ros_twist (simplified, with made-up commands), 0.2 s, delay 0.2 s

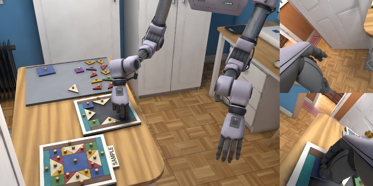R 481 -282 33, 1 1 -100, 86 50 2, 7, tips 15 34 124, 21 59 125, 5 54 125, -11 41 60, -27 39 55. L 594 186 104, 0 0 -100, -100 0 0, 96, tips 15 12 123, 26 -105 124, 5 -106 125, -16 -106 122, -40 -102 103. Base. Camera 1466 193 894, -77 -31 -56, -38 92 1

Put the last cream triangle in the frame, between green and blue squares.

right_twist: {linear: {x: 0.000, y: 0.000, z: 0.020}, angular: {x: 0.00, y: 0.00, z: 0.00}}
right_gripper: {position: 0.024}
right_thumb: {thumb_x: 0.000, thumb_y: -0.012, thumb_z: 0.000}
right_index: {index_x: 0.005, index_y: 0.007, index_z: 0.000}
right_middle: {middle_x: 0.000, middle_y: 0.032, middle_z: 0.000}
right_ring: {ring_x: 0.000, ring_y: -0.005, ring_z: 0.020}
right_little: {little_x: -0.001, little_y: -0.005, little_z: 0.015}
left_twist: {linear: {x: 0.000, y: 0.000, z: 0.000}, angular: {x: 0.00, y: 0.00, z: 0.00}}
left_gripper: {position: 0.096}
left_thumb: {thumb_x: 0.000, thumb_y: 0.000, thumb_z: 0.000}
left_index: {index_x: 0.000, index_y: 0.000, index_z: 0.000}
left_middle: {middle_x: 0.000, middle_y: 0.000, middle_z: 0.000}
left_ring: {ring_x: 0.000, ring_y: 0.000, ring_z: 0.000}
left_little: {little_x: 0.000, little_y: 0.000, little_z: 0.000}
cmd_vel: {linear: {x: 0.000, y: 0.000}, angular: {z: 0.00}}
